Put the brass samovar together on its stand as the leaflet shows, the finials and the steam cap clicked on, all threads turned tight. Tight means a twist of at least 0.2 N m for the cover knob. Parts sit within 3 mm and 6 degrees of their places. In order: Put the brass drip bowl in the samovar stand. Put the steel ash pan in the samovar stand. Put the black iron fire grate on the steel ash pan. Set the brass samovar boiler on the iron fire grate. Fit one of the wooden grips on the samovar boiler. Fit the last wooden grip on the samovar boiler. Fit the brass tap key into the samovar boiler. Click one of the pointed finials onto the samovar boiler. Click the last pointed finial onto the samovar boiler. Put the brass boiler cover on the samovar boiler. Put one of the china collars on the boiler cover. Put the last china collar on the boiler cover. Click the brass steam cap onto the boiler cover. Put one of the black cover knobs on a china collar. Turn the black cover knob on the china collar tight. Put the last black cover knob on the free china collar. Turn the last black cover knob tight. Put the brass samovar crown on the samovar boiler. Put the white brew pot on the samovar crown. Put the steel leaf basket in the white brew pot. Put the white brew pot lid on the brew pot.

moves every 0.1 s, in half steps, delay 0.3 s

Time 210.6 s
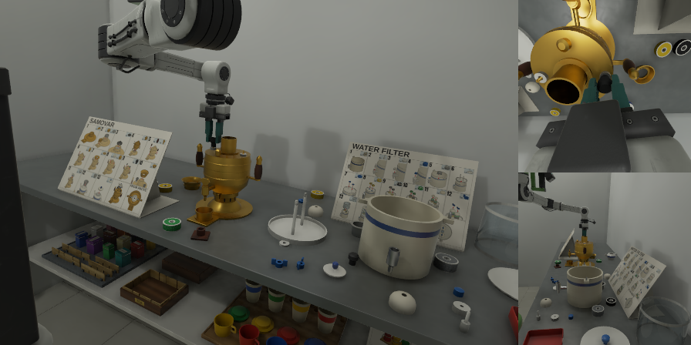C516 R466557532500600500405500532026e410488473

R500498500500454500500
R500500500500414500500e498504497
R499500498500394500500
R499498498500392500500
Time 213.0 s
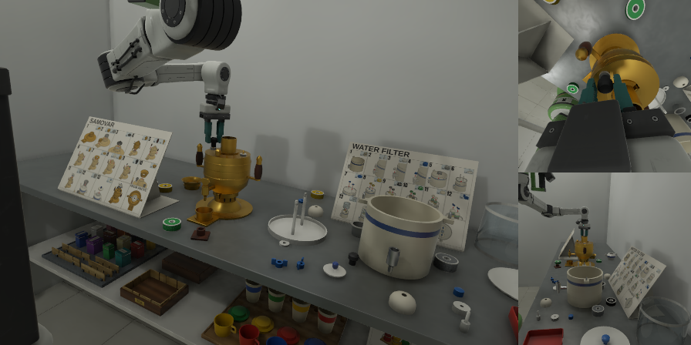C516 R466557533500600500576500565032e413503470

R500498500500390500500e507520495
R501500497500390500500
R500500500501390502500e508524494
R502500499500398500500
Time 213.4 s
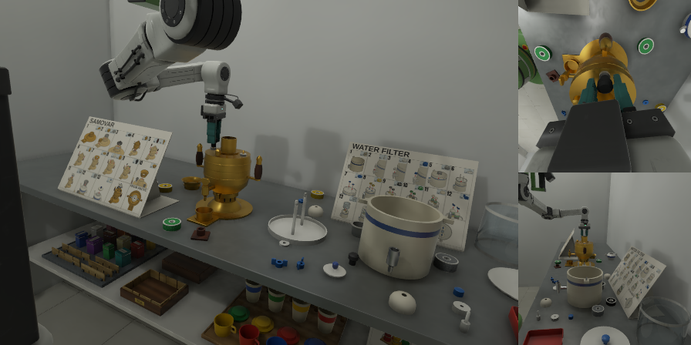C516 R466557533500600500515500599032e414507469

R500500500500434500500
hold
R500498500
R500498500500500500494
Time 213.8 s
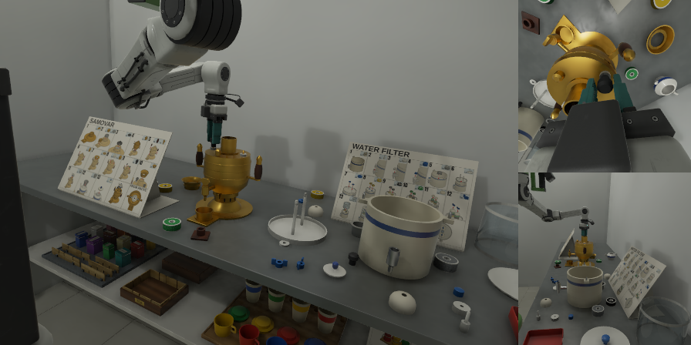C516 R466557533500600500443500583032e416512468

hold
hold
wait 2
R500500500500500500494
hold
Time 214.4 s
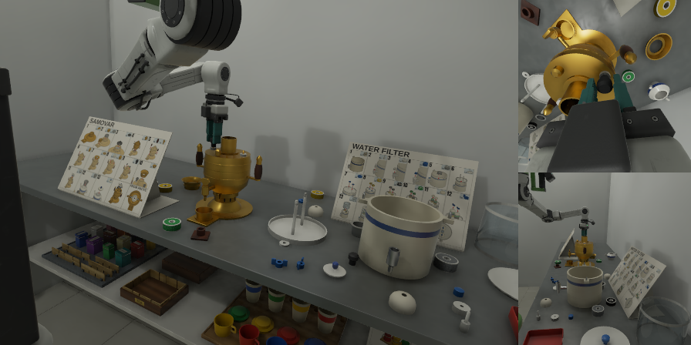C516 R466557533500600500439500580032e417513468

R500500500500500500494
R500500500500508500500
R500500500500546500500e491484501
R500500500500586500500
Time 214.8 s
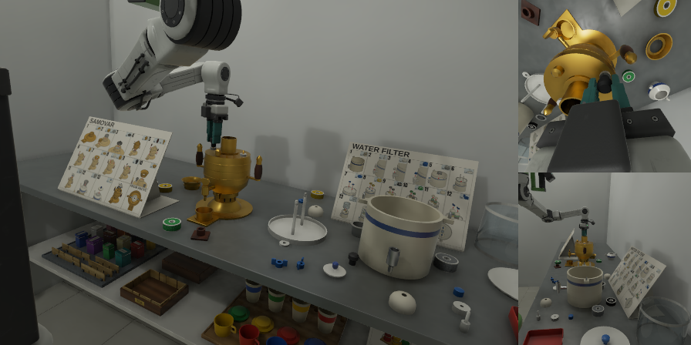C516 R466557533500600500439500580026e417513468

R500500500500606500500e488474503
R500500500500610500500
R499500498500610500500e488474503
R499500498500610500500
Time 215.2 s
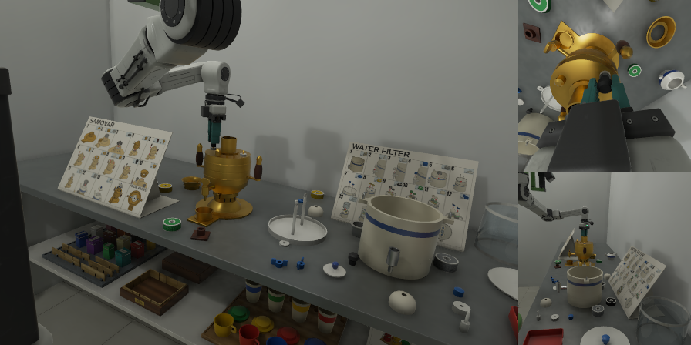C516 R466557533500600500468500595026e415511469

R500500500500610500500e492478503
R500500500500610500500
R500500500500610500500e492476503
R500500500500610500500
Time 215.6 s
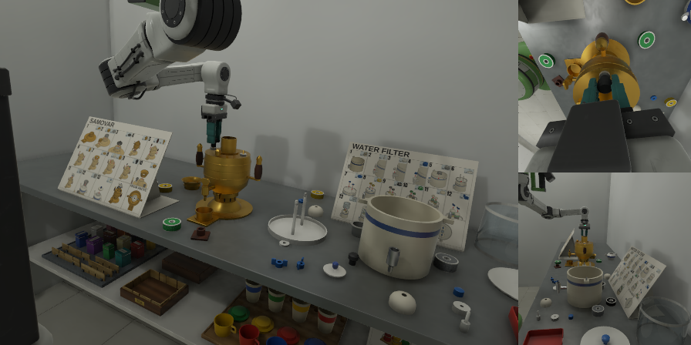C516 R466557533500600500546500589026e413505470

R499500498500610500500
R499500498500610500500e494480502
R499500498500610500500
R500500500500610500500
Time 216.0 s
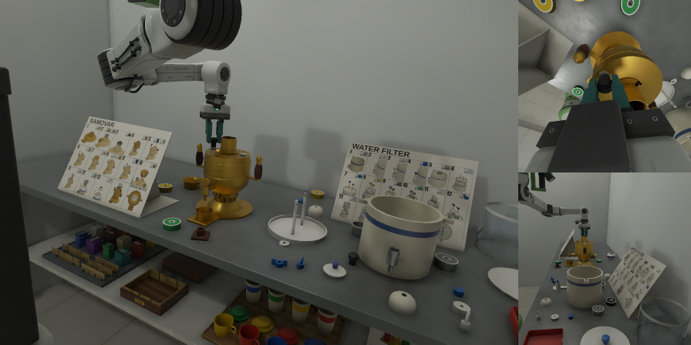C516 R466557533500600500596500527026e412501470

R500500500500610500500e495478503
R500500500500610500500
R500500500500610500500
R500500500500610500500
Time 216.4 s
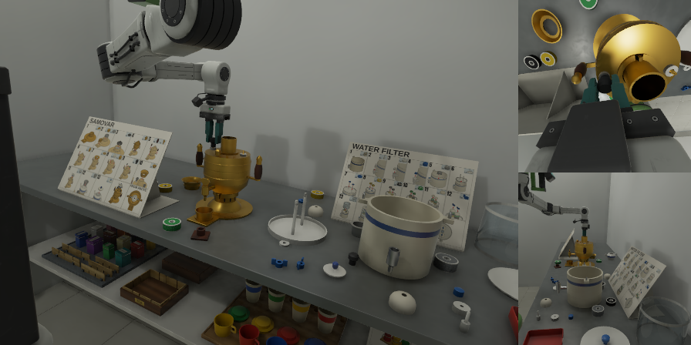C516 R466557533500600500586500449026e411497471

R500500500500610500500e497482502
R498500501500610500500
R498500501500610500500
R498500501500610500500e499486503
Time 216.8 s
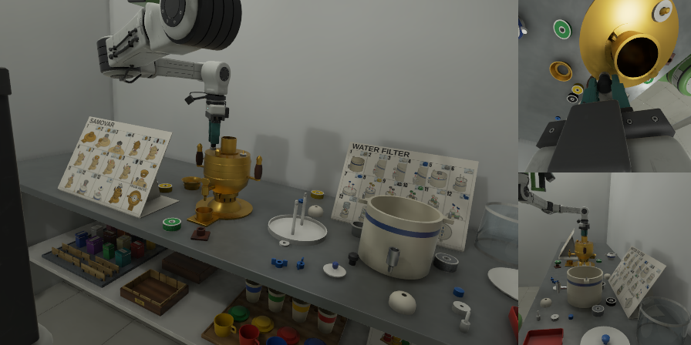C516 R466557533500600500522500403026e411494472

R500500500500610500500
R500500500501610502500
R498500501501612502500e498488501
R498500501500612500500
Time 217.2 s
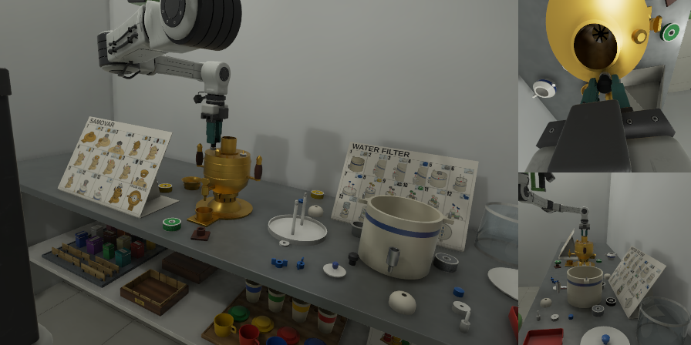C516 R466557533500600500445500417026e410491472

R498500501500610500500
R500500500500602500500e498488501
R500500500500566500500
hold
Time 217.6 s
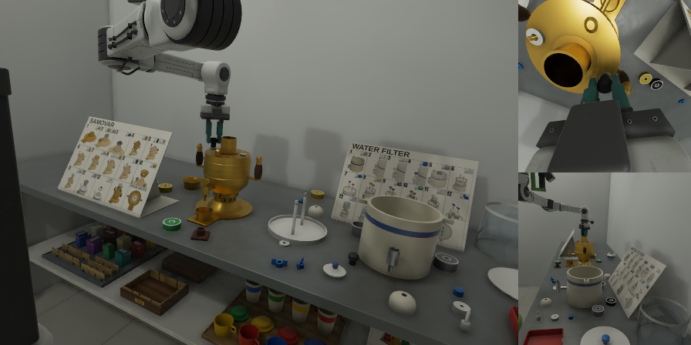C516 R466558532500600500401500483026e410489473

hold
hold
R500500500500500500510
R500500500500500500506
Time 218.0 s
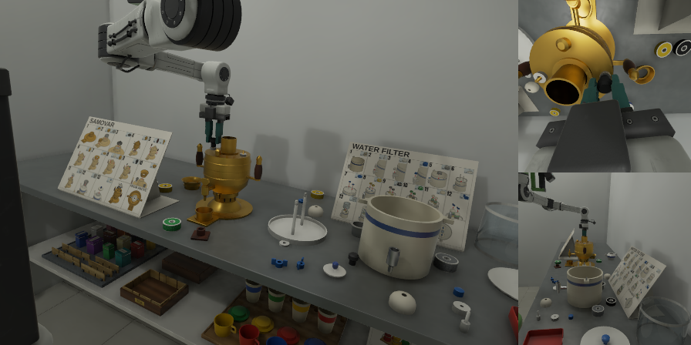C516 R466558533500600500405500532026e410487473

hold
hold
R500500500
hold
R500500500500476500500
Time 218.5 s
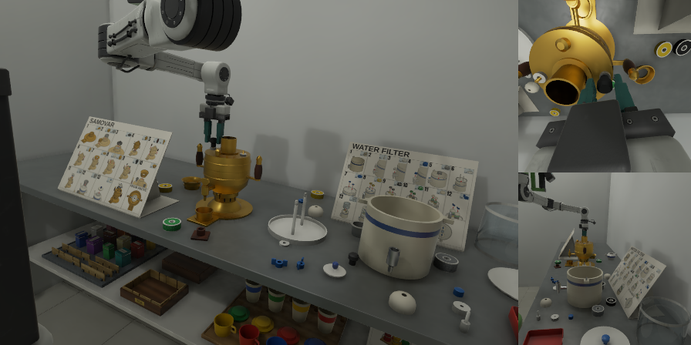C516 R466558533500600500405500532035e410487473

R500500500500432500500
R500500500500402500500e502508499
R500498500500392500500
R502498499500390500500
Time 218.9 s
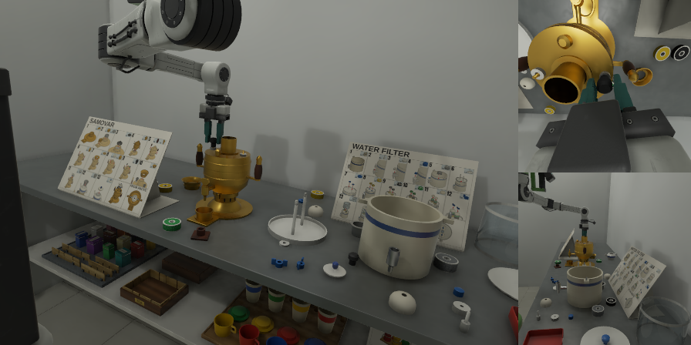C516 R466558533500600500402500519032e410488473

R501500497500390500500e499508498
R499500498501390502500
R498498501501390502500
R500500500500390500500e502510499
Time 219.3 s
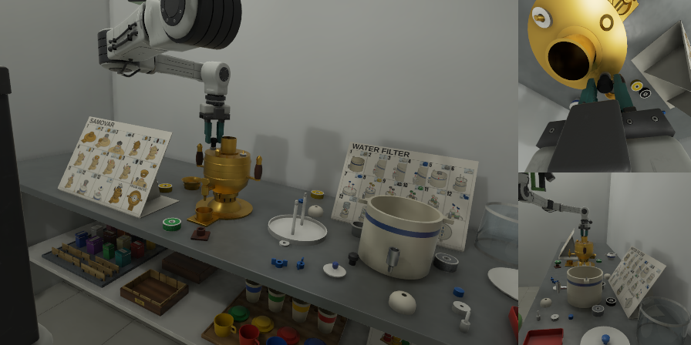C516 R466558533500600500418500443032e410490472

R500500500500390500500
R500500500500390500500
R500500500500390500500e499512496
R499498498500390500500
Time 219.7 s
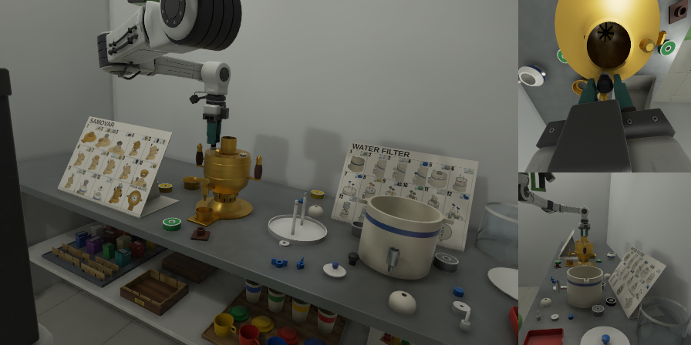C516 R466558533500600500494500400032e411492472

R500498500500390500500
R502500499500390500500e503516498
R500500500500390500500
R500500500500390500500e502514496
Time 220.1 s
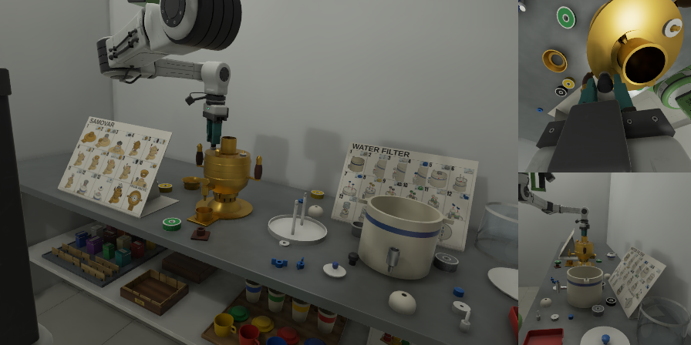C516 R466558533500600500561500421032e411495471

R500500500500388500500
R500498500500390500500
R502500499500390500500e502516496
R500500500500390500500
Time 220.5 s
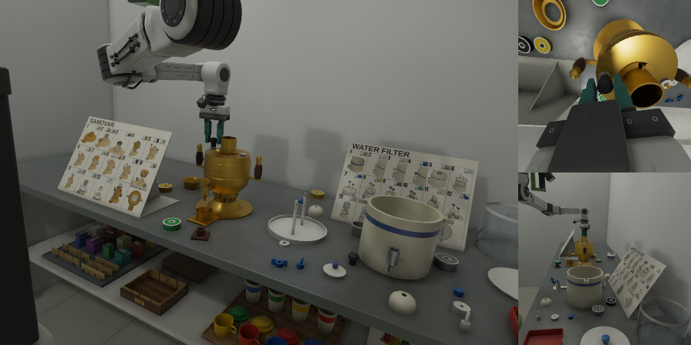C516 R466558533500600500599500490032e411498471

R500500500500390500500
R502500499500390500500e505522494
R500498500500390500500
R499498498500390500500
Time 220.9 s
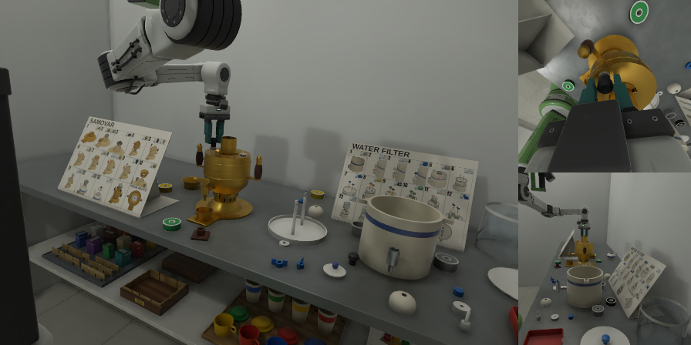C516 R466558533500600500569500572032e413504470

R500500500500390500500e507522495
R502500499500390500500
R500500500501390502500
R500500500501414502500e508518497
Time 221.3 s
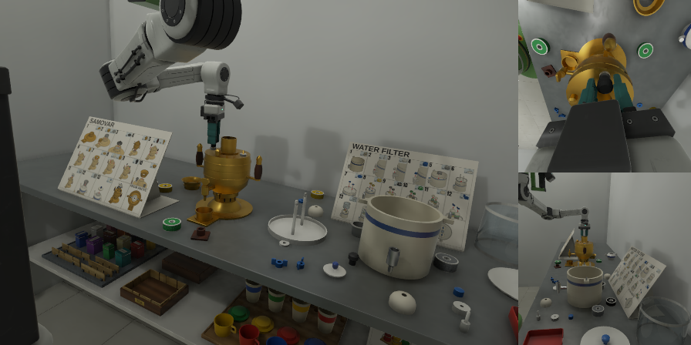C516 R466558533500600500505500600032e414508469

R502498499500458500500
hold
hold
R500500500500500500494
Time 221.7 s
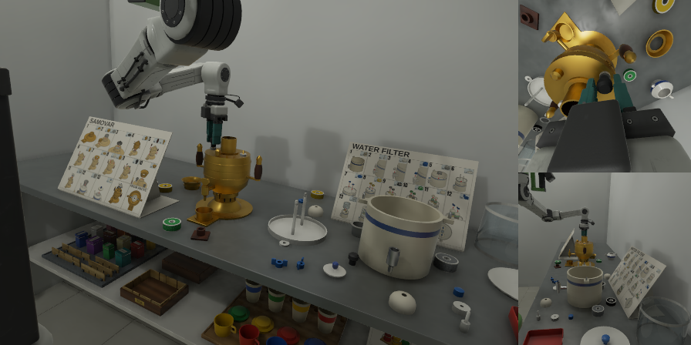C516 R466558533500600500441500581032e416512468

hold
hold
R500500500500500500494
hold
R500500500500500500494
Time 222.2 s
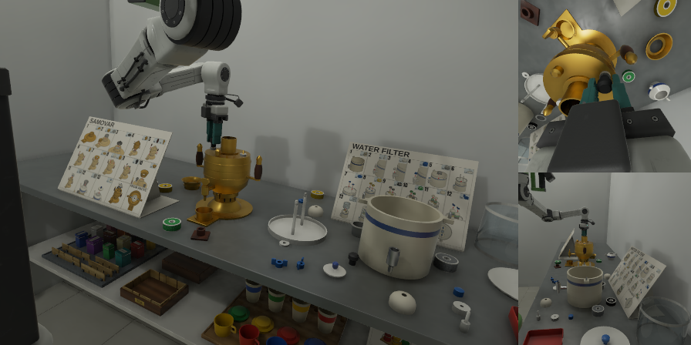C516 R466558533500600500440500580027e416512468

R500500500500524500500
R500500500500568500500
R500500500500598500500e487474502
R500500500500608500500
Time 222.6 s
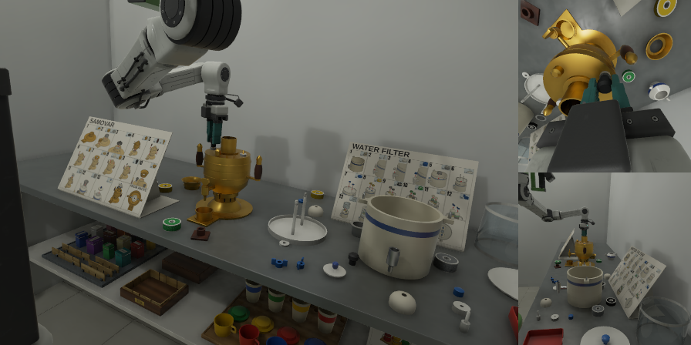C516 R466558533500600500441500581026e416512468

R500500500500610500500
R500500500500610500500e491476504
R500500500500610500500
R499500498500610500500
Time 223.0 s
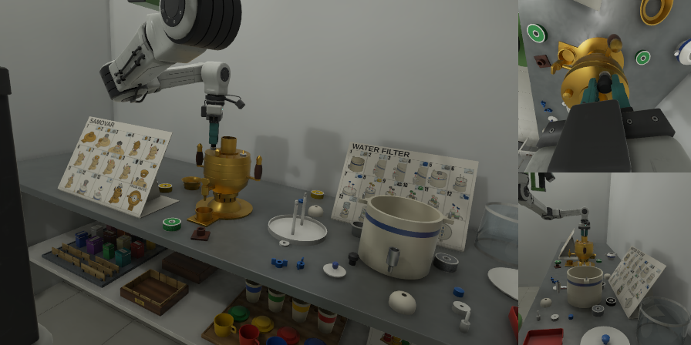C516 R466558533500600500507500600026e414508469

R499500498500610500500e492476503
R500500500500610500500
R500500500500610500500
R500500500500612500500e495480503
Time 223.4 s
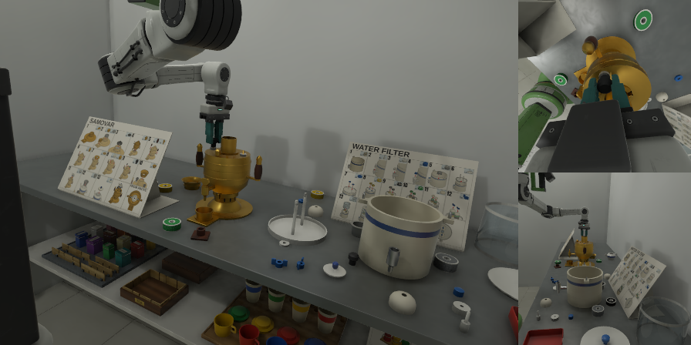C516 R466558533500600500577500563026e413504470

R500500500500612500500
R500500500500610500500
R500500500500610500500e494478502
R500500500500610500500
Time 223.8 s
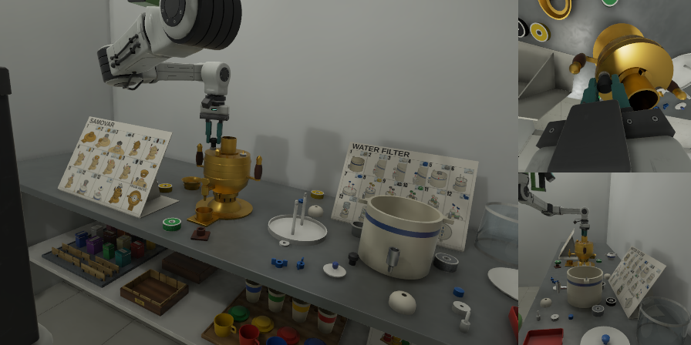C516 R466558533500600500599500487026e412499471

R500500500500610500500
R500500500500610500500
R500500500500610500500e497482502
R500500500500610500500
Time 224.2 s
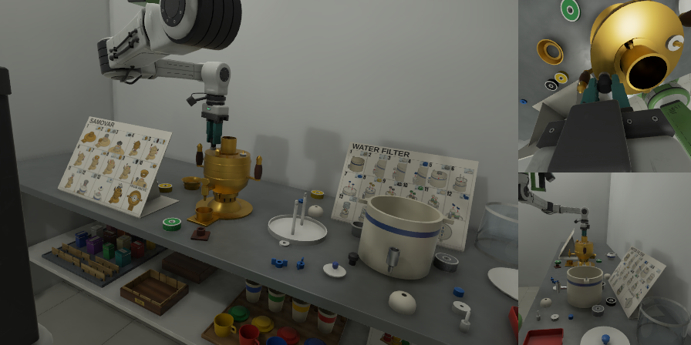C516 R466558533500600500559500419026e411495471

R500500500500610500500
R500500500500610500500e498488501
R500500500500610500500
R500500500500610500500
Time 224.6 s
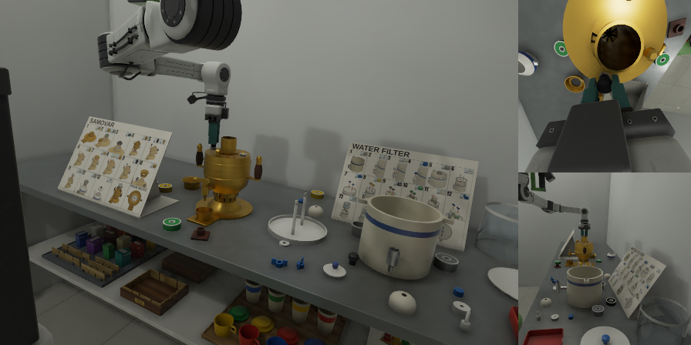C516 R466558533500600500482500402026e411492472

R500500500500610500500e499486503
R500500500500610500500
R500500500500610500500
R500500500500612500500e498488501
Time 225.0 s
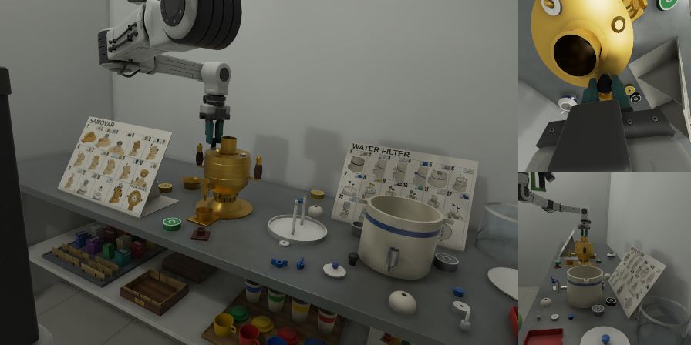C516 R466558533500600500416500445026e411490472

R500500500500588500500
R500500500500542500500
R500500500500510500500
hold
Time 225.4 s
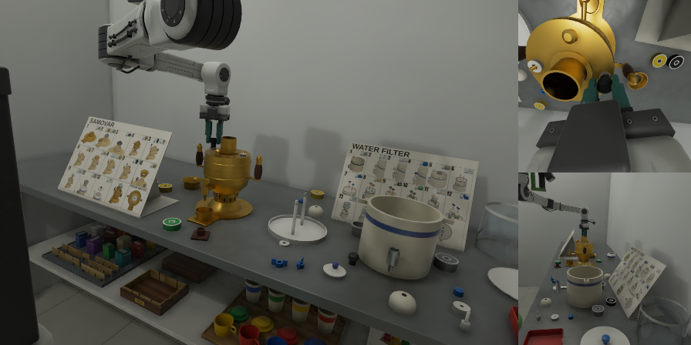C516 R466558533500600500402500522026e410488473

hold
R500500500500500500510
R500500500500500500506
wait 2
R500500500500476500500
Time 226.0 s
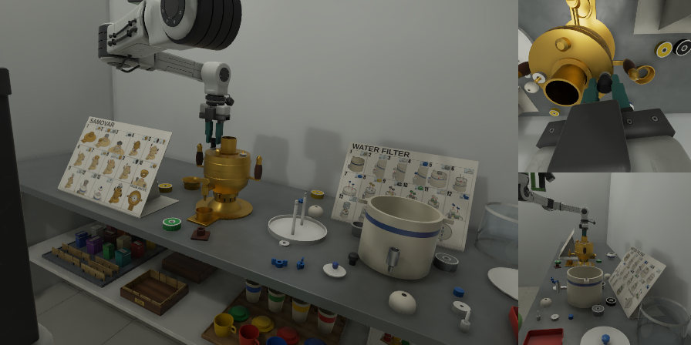C516 R466558533500600500405500532026e410487473

R500500500500434500500
R500500500500402500500e498504497
R499498498500390500500
R499498498500390500500
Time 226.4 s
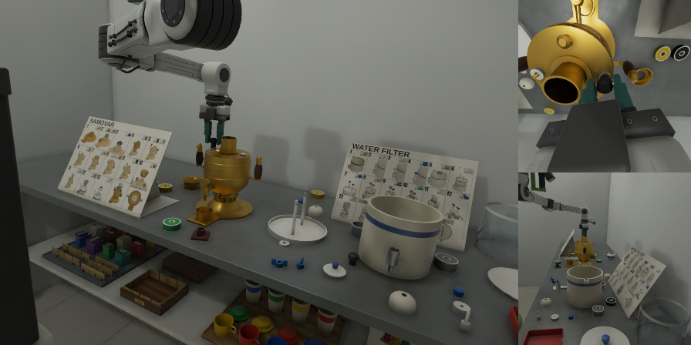C516 R466558533500600500402500519032e410488473

R500500500500390500500e502512499
R500500500500390500500
R500500500500390500500e503510501
R502500499500390500500
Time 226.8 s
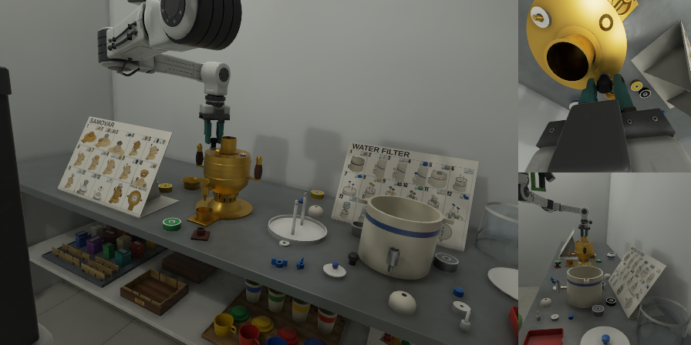C516 R466558533500600500418500443032e410490472

R502498499500390500500
R500498500500390500500e502510499
R498500501500390500500
R500500500500390500500
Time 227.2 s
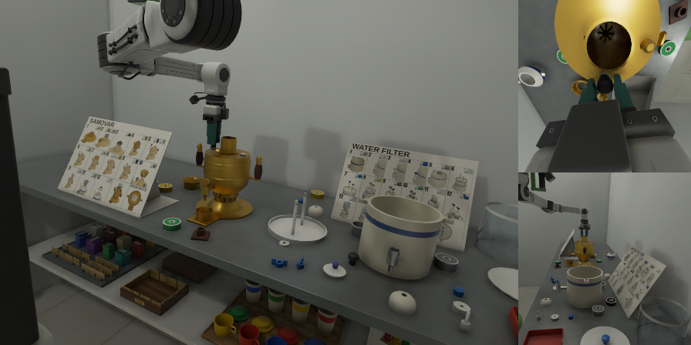C516 R466558533500600500494500400032e411493472

R501500497500390500500e501510497
R499500498500390500500
R500498500500390500500
R500500500500390500500
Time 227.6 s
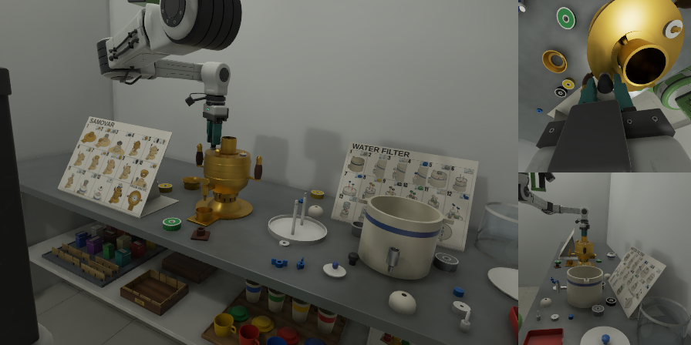C516 R466558533500600500561500421032e411495471

R500500500500390500500e503516498
R500498500500390500500
R500500500500390500500e506518498
R502500499500390500500
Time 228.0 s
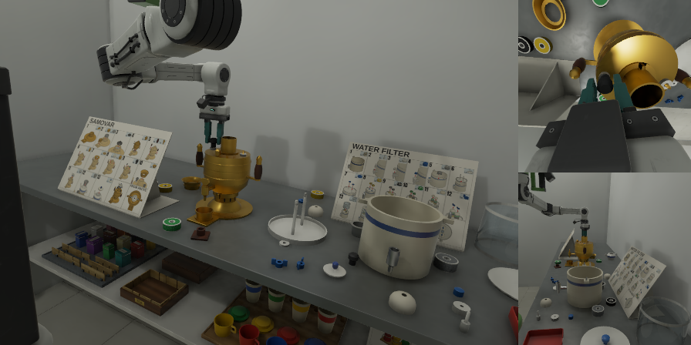C516 R466558533500600500599500489032e411499471

R500500500500390500500e505518497
R502500499500390500500
R500498500500390500500e507522495
R502498499502390499500
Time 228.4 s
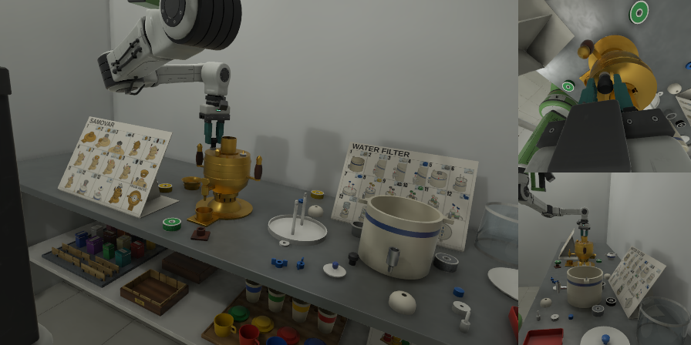C516 R466558533500600500576500565032e412503470

R500500500500390500500e507520495
R499500498500390500500
R500498500500390500500e509522496
R502500499500414500500
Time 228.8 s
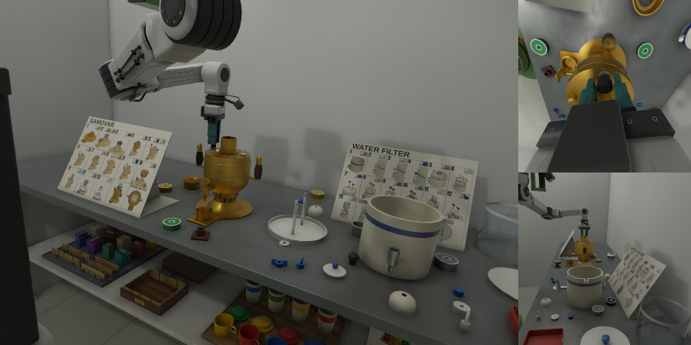C516 R466558533500600500495500600032e414508469

R500500500500456500500
hold
hold
R500498500500502500494
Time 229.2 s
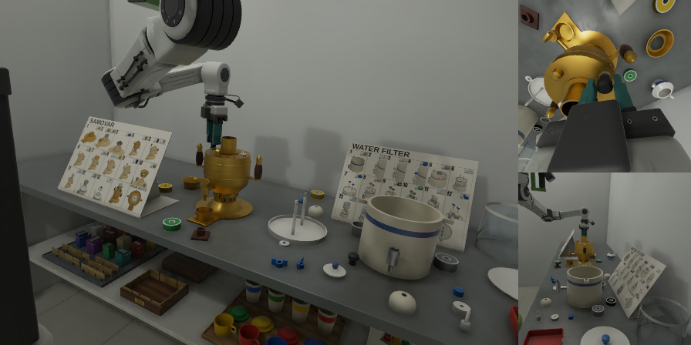C516 R466558533500600500441500581032e416512468

hold
hold
hold
hold
R500500500500500500494
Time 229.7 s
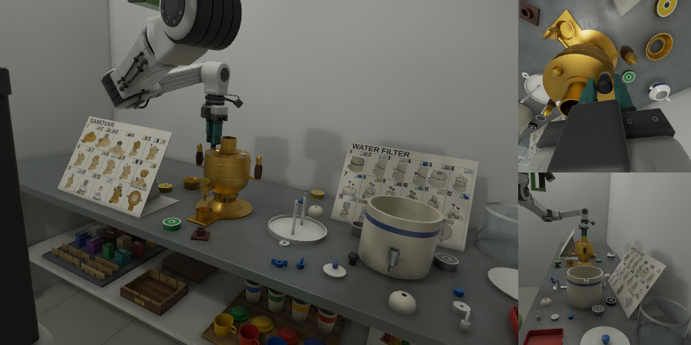C516 R466558533500600500440500580032e416512468

hold
R500500500500500500494
R500500500500524500500
R500500500500566500500e492482503
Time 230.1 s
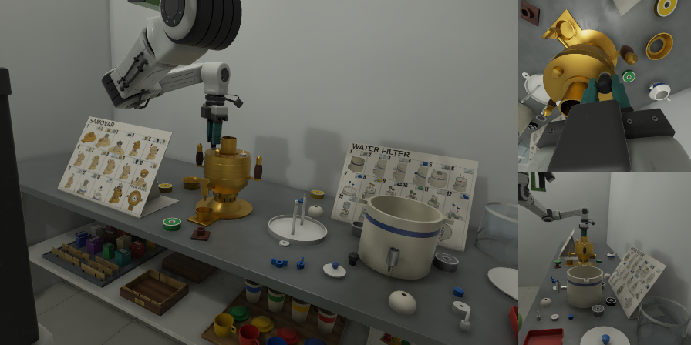C516 R466558533500600500440500580026e416512468

R500500500500598500500
R500500500500608500500e489472505
R500500500500610500500
R500500500500610500500
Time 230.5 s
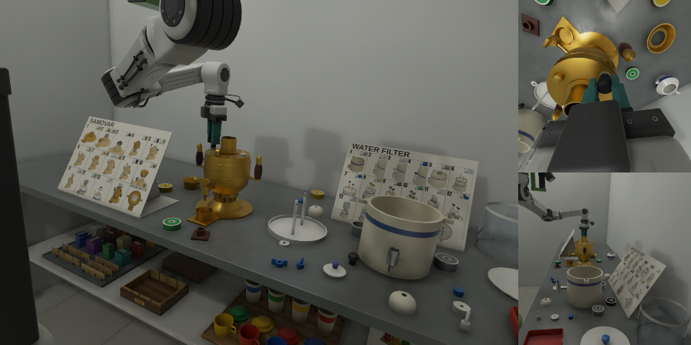C516 R466558533500600500459500591026e415511468

R500500500500610500500e491476504
R500500500500610500500
R499500498500610500500e492476503
R499500498500610500500
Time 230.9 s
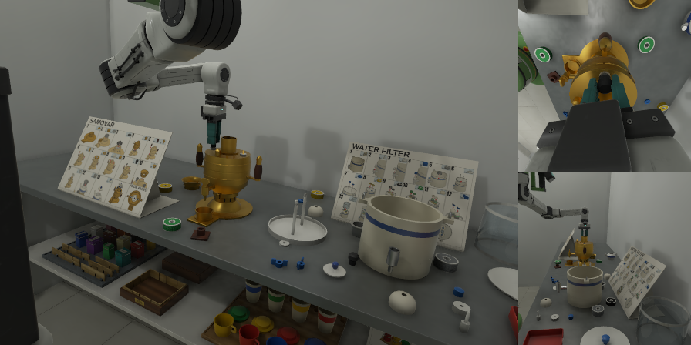C516 R466558533500600500537500593026e414506469

R500500500500610500500
R500500500500612500500e495480503
R500500500500612500500
R500500500500610500500e495478503
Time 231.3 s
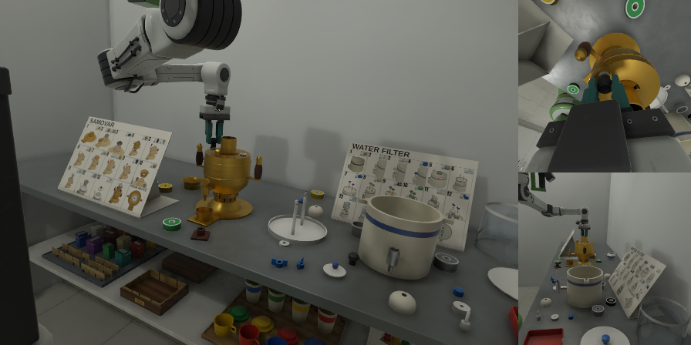C516 R466558533500600500596500528026e412500471

R500500500500610500500
R500500500500610500500
R500500500500610500500e496484501
R500502500500610500500
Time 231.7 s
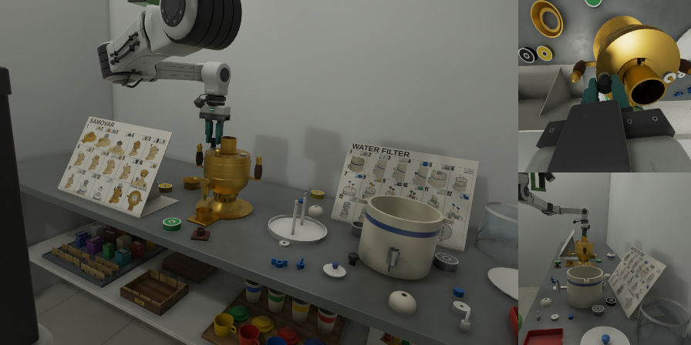C516 R466558533500600500591500458026e411497471

R500502500500610500500
R498502501500610500500e499488503
R498502501500610500500
R498502501500610500500e499488503
